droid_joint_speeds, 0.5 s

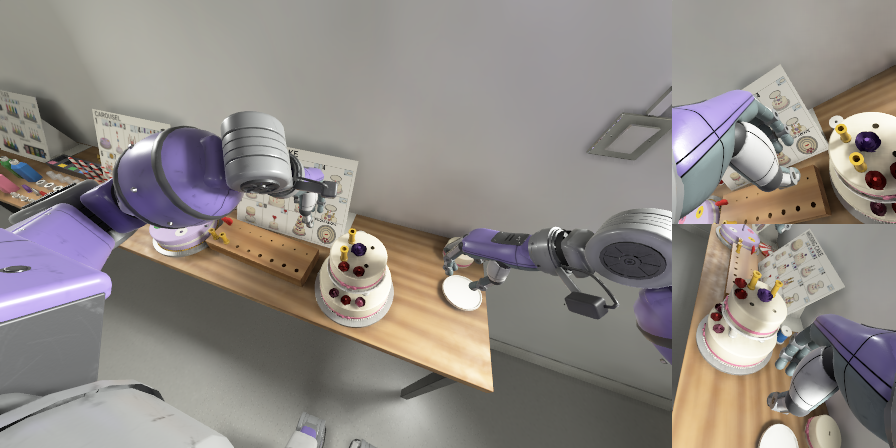R joints 49 55 -41 124 72 -69 -7, 386 -131 245, 0 1 -100, 50 86 1, 30, tips 15 24 125, 23 69 125, 6 70 125, -10 40 66. L joints 60 56 -47 141 43 -102 71, 385 181 307, 1 -1 -100, -99 -12 -1, 28, tips 15 -25 125, 24 -68 125, 6 -68 126, -10 -40 66. Torso joints 521. Base. Head 20 48. Camera 100 27 635, 63 23 -74, 34 -94 0

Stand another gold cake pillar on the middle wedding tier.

[-0.01, 0.00, -0.01, -0.01, 0.00, 0.00, -0.01, 0.69, 0.000, 0.000, 0.000, 0.000, 0.000, 0.000, 0.000, 0.000, 0.000, 0.000, 0.000, 0.000, -0.60, 0.87, 0.09, -0.29, 0.09, 1.30, -0.42, 0.71, 0.000, 0.000, 0.000, 0.000, 0.000, 0.000, 0.000, 0.000, 0.000, 0.000, 0.000, 0.000, 0.002, 0.000, 0.000, 0.000, 0.00, 0.00]
